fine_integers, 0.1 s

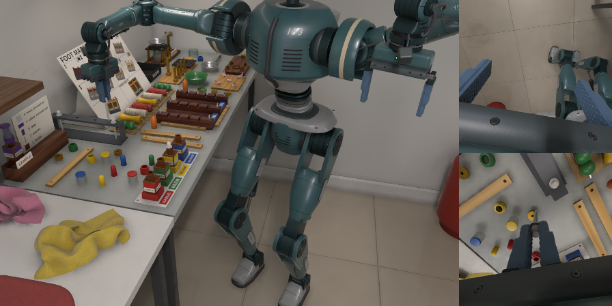R 407 -455 196, 0 -1 -100, -100 -1 0, 11. L 305 396 372, 0 0 -100, 0 -100 0, 110. Base. Camera 1174 567 753, -70 -48 -53, -57 82 1
40711,-45547,19551,22295,-22059,123,1094,30451,39636,37224,-31409,-13,-9,11000,0,0,0

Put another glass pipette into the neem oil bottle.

41681,-40318,19451,22331,-22081,82,880,30467,39633,37272,-31409,-14,-12,11000,-12,2,0
